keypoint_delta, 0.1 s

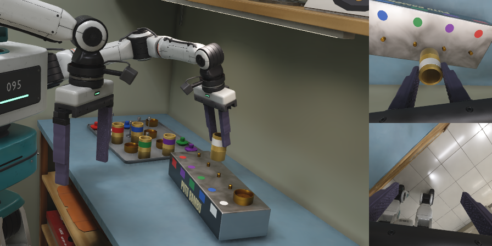R -164 376 879, 0 100 0, -38 0 -92, 128. L 146 448 1334, 23 95 19, -63 -1 78, 44. Base. Camera 637, 3 29 96, 100 -9 0

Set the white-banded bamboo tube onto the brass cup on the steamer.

R500500500500500500500501500 L515496449511500490495500502 B500500500
